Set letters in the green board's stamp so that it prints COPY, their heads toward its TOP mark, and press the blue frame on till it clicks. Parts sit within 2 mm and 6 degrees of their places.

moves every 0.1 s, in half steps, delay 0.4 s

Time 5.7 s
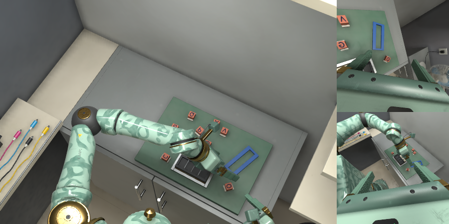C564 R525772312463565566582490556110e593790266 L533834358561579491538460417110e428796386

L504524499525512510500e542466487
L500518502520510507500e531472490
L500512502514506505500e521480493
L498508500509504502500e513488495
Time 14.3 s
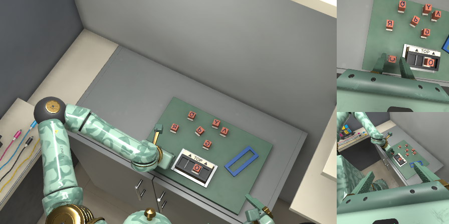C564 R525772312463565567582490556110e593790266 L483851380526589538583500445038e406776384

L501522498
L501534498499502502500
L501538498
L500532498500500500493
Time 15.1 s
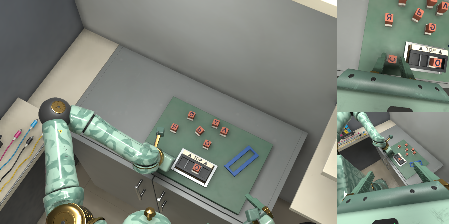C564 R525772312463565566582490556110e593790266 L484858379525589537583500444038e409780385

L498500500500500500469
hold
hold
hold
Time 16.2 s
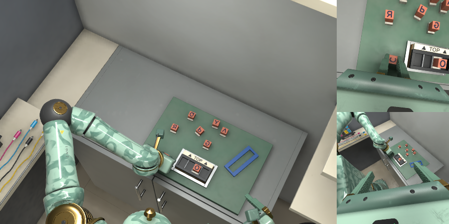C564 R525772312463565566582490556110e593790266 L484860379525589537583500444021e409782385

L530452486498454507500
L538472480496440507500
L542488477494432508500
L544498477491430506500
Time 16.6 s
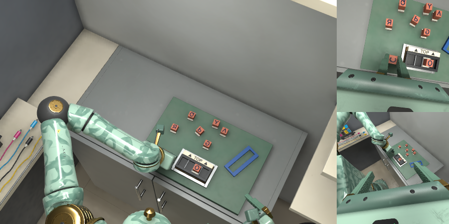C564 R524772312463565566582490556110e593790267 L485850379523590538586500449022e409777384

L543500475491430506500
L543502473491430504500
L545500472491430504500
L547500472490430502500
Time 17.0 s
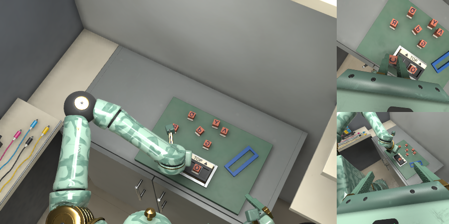C564 R525772312463565566582490556110e593790267 L492845375500592540599504490021e428772385

L547500472490430502500
L547502474490430501500
L545502474491434498500
L536502479493448498500
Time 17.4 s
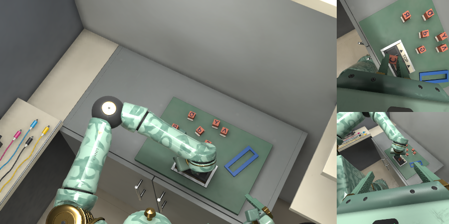C564 R525772312463565566582490556110e593790267 L502845370479593529592509539021e447775383

L525500485496464499500
L513500493498482499500
hold
hold
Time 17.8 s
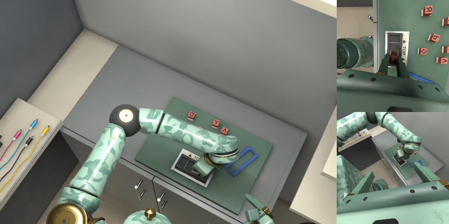C564 R525772312463565566582490556110e593790267 L511845365469595509563513577021e458781379

L498500500500500500500
hold
L500502500
L500506502499500502500
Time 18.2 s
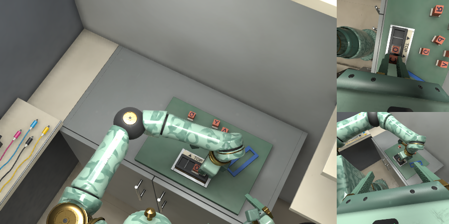C564 R525772312463565566582490556110e593790267 L514846363469595504553514583021e461783378

L499510504
L499512502
L499510502
L500510500
L500510500
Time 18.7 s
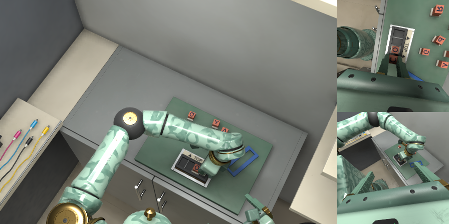C564 R525772312463565566582490556110e593790267 L514846364468595503553515584021e461784377

L500512498
L498512499500498500500
L498512499
L500510500
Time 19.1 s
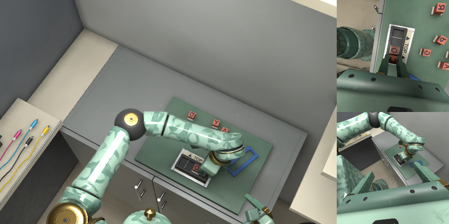C564 R525772312463565566582490556110e593790267 L514849364468595503553515583021e461785377

L500508500
L499506502
L497504505504500501500
L499502502514500505500
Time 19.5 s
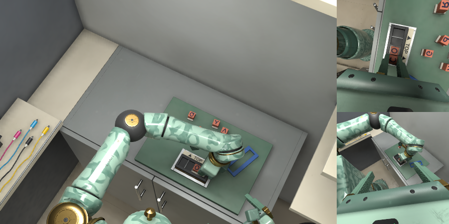C564 R525772312463565566582490556110e593790267 L514852364468595503552515584021e461787377

L500504500521502509500
L501506498523502509500
L501506498520500507500
L501506496518500506500
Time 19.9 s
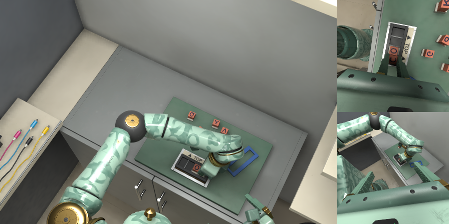C564 R525772312463565567582490556110e593790267 L514853364468595503552515584021e462788377

L501504496514500505513
hold
hold
hold
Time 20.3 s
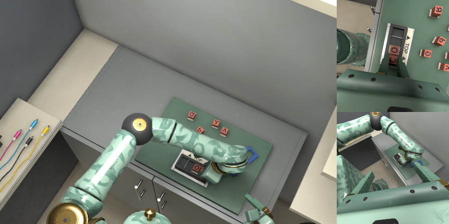C564 R525772312463565566582490556110e593790267 L514854364462591517552505585021e467786374

hold
hold
L500488498
L498474500500500500508
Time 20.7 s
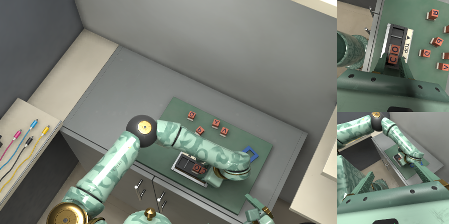C564 R525772312463565566582490556110e593790267 L514855364460589523552501585034e469786372

L500464508500502500500
L499462521500504502500
L498474550502510501500
L497490577503514503500
L495498596503518503500
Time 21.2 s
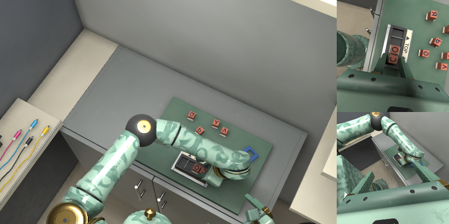C564 R525772312463565566582490556110e593790267 L514852364460589523552501585042e469784373

L497498602505520503500
L497498604505522503500
L497500602505520503500
L495506588505516503500
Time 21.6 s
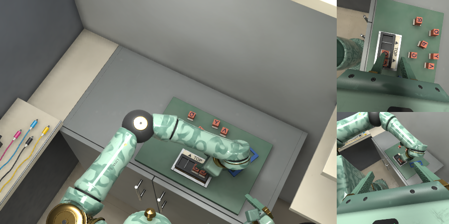C564 R525772312463565567582490556110e593790267 L514847373461588526557501582042e467779374

L497514569504514501500
L499516537
L499514513502504500500
L500508500
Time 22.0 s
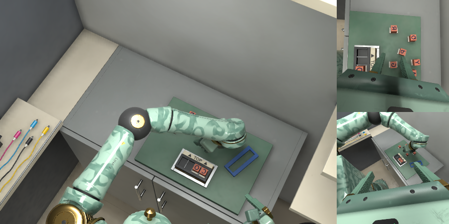C564 R525772312463565567582490556110e593790267 L514847394463587533568501573042e465778375

hold
hold
hold
L500514500
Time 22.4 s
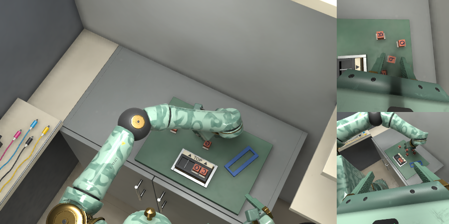C564 R525772312463565566582490556110e593790267 L513850404464586537573501569042e464781375

L500528500502502500496
L500538500
L500536500500502500494
L500528500
L500518498
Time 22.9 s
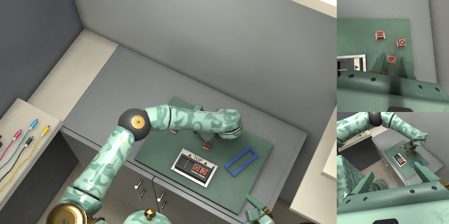C564 R525772312463565567582490556110e593790267 L514851404464586537573500569042e465782375

hold
hold
L498498500500500500469
hold
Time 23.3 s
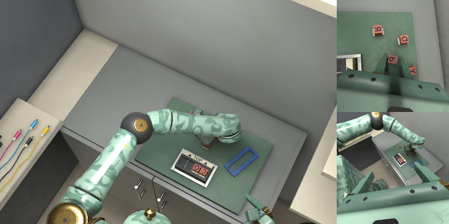C564 R525772312463565566582490556110e593790267 L514859404465586538574500568031e466787375

hold
hold
hold
hold
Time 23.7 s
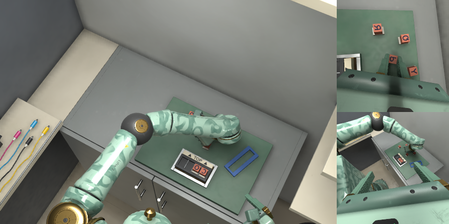C564 R525772312463565567582490556110e593790267 L514860404465586538574500568021e466787375

L500486498
L500472498
L500450498500502500500
L501438498500508500500
L500438492500526498500
L499452486499546496500
L498472482499560494500
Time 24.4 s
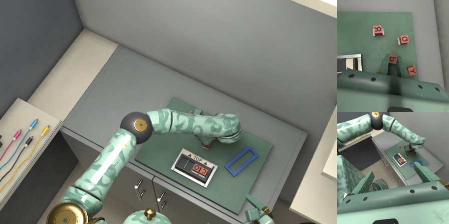C564 R525772312463565566582490556110e593790267 L514857404465586538574500567021e465785375

L499488480497568495500
L499498478497570497500
L500498475497570497500
L498500474495570497500
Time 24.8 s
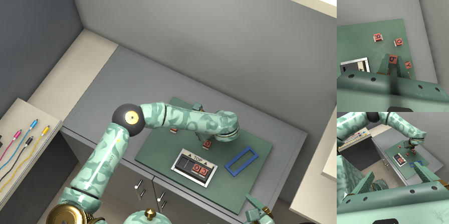C564 R525772312463565566582490556110e593790267 L514846402474586544585499553021e459776378

L498500474495570497500
L497500472495570497500
L497500470493570498500
L497500470494570500500
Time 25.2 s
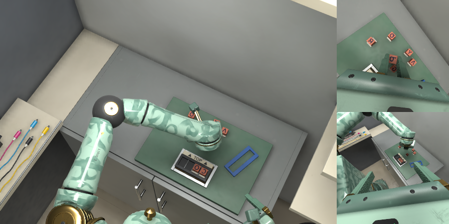C564 R525772312463565566582490556110e593790267 L513845398499587549600497507021e446773383

L495500470494570500500
L494500468494570500500
L492500467494570500500e456500499
L492500467494570501500
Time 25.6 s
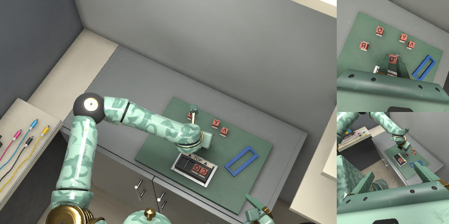C564 R525772312463565566582490556110e593790267 L513845391524589539590495457021e432774385

L491500465495570503500
L489500466495570503500
L487500466495570503500
L485500467495570505500
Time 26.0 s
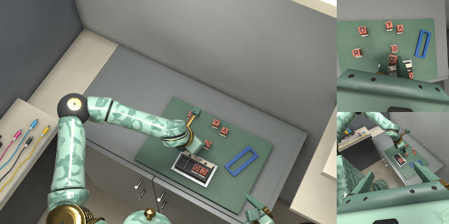C564 R525772312463565566582490556110e593790267 L512845385539590519558492419021e422776386

L485500465497570505500
L487500464497572505500
L486500468497568505500
L488500476499554504500
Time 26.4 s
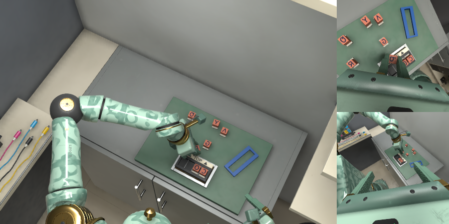C564 R525772312463565566582490556110e593790266 L510845378541591496513490401021e417776386

L491500482499538502500
L496500491500520502500
L497498497
hold
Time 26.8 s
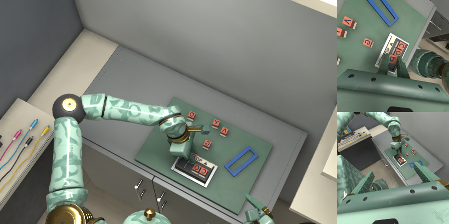C564 R525772312463565567582490556110e593790266 L507845371530592476465487407021e420777386

hold
hold
L498504499498500500500
L495508497498500499500
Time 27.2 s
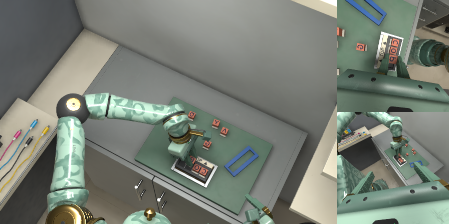C564 R525772312463565566582490556110e593790266 L505845369524593471450487415021e422776386

L495510497498500499500
L497510497
L500512498
L500512500
L500510500
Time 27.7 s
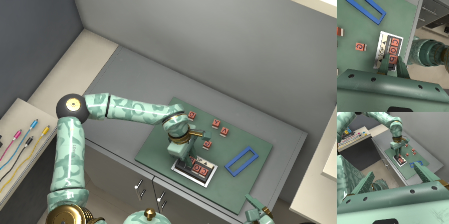C564 R525772312463565566582490556110e593790266 L505846369524592470450486415021e421777386

L498510500
L498512499
L500512498
L500510498
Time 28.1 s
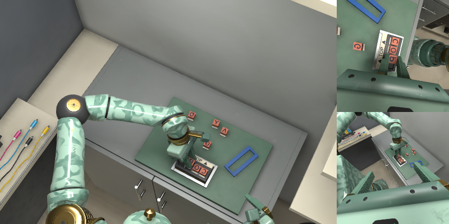C564 R525772312463565566582490556110e593790266 L505849369525592470450486415021e421778386

L502508500
L504506501
L504504501501500496500
L500504500500500485500
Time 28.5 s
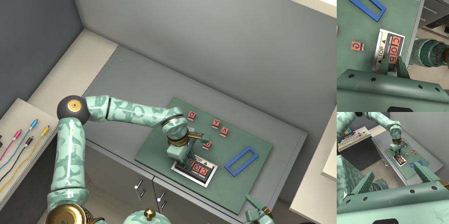C564 R525772312463565566582490556110e593790266 L505851369525592470450486415021e422780386

L496504501502500477500
L494504501502500477500
L496504501503500481500
L496506499504498483500
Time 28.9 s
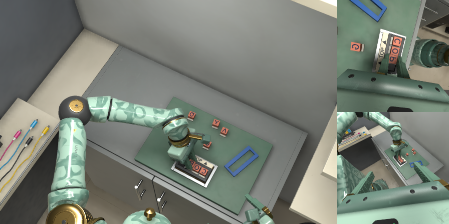C564 R525772312463565566582490556110e593790266 L505853369525592470450486415021e422781386

L496504499503500487513
L496502501500500494500
hold
hold
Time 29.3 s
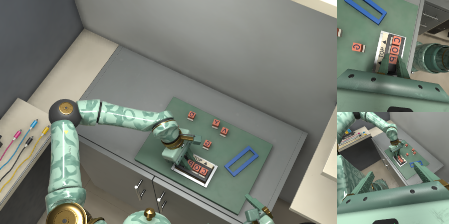C564 R525772312463565567582490556110e593790266 L505854369539587471448495415021e414784386

hold
hold
L500488498
L500476500500500500508e500482500
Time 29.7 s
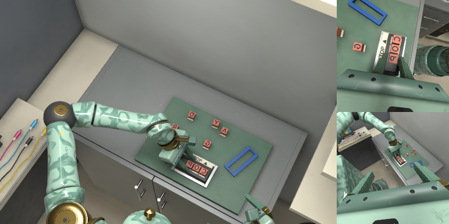C564 R525772312463565566582490556110e593790266 L504854369545585472448499414034e410786385

L503464505
L510464516
L526476537500496498500
L540490560500494498500
L548498575500494498500
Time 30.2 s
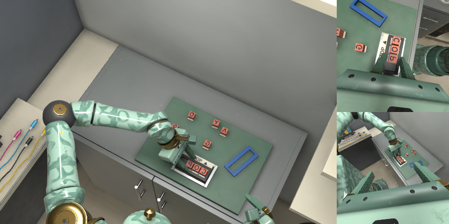C564 R525772312463565566582490556110e593790266 L504851369545585472448499414042e410784385

L551500578500492498500
L551500580500492498500
L551500580500492500500
L552500582500492500500
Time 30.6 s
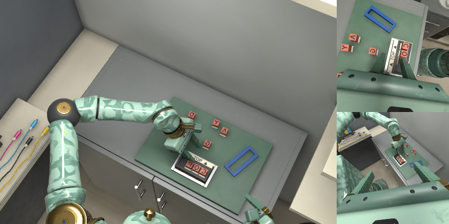C564 R525772312463565567582490556110e593790266 L510847378546585473450499413042e414783386

L549500578501492498500
L542508568501494498500
L532514552502494500500
L518518531502496500500
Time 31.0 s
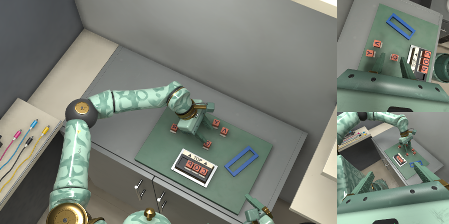C564 R525772312463565567582490556110e593790266 L521847395547584475455499411042e426785386

L507514513
L500508502
hold
hold
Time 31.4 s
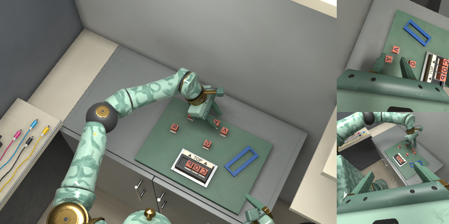C564 R525772312463565567582490556110e593790266 L530849408549584477459499409042e440789385

hold
L498514500
L498528500500500500496
L498538500
L498534500500500500493
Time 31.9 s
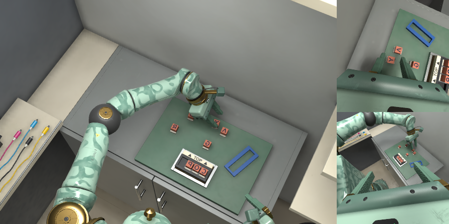C564 R525772312463565567582490556110e593790266 L530851408550584477459500409042e442790384

L498526499
L500516500
L500506500
hold
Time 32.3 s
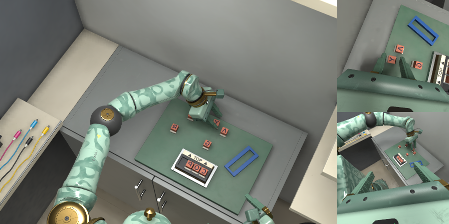C564 R525772312463565566582490556110e593790266 L530855409550584477459500409038e443793384

L500498498500500500469
hold
hold
hold
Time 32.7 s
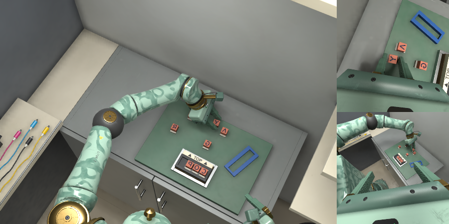C564 R525772312463565566582490556110e593790266 L530860409550584477459500409031e444796383

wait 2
L500486500
L500470500
L497450497502500500500
L491438488
L473440468505502503500
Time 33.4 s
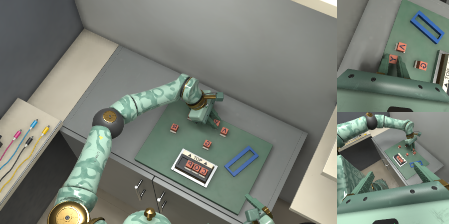C564 R525772312463565566582490556110e593790266 L530859409550584477459499409021e444796383

L455454445508506506500e431446511
L442474426512508505500
L436490417512508505500
L431498414512508507500
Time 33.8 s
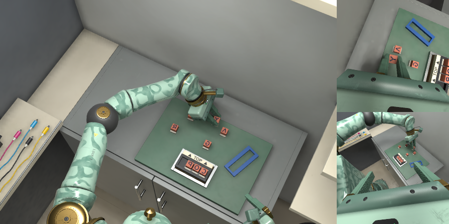C564 R525772312463565566582490556110e593790266 L529849407550584478459501409021e440790385

L431500414512508507500
L431500414512508507500
L436502417512508507500
L448502433510508506500
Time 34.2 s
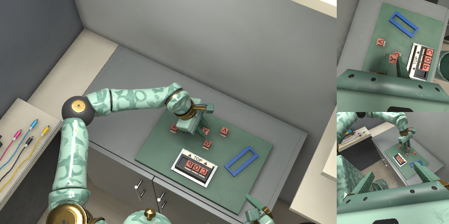C564 R525772312463565566582490556110e593790267 L517845392546588484455507411021e424781386

L464502454505506505500
L482502476
hold
hold
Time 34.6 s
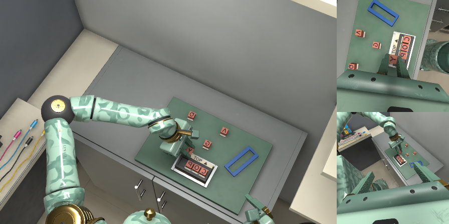C564 R524772312463565566582490556110e593790267 L503845375541591490450513415021e411777385

hold
hold
L498502500
L497508503498500499500
L497510503e494502500
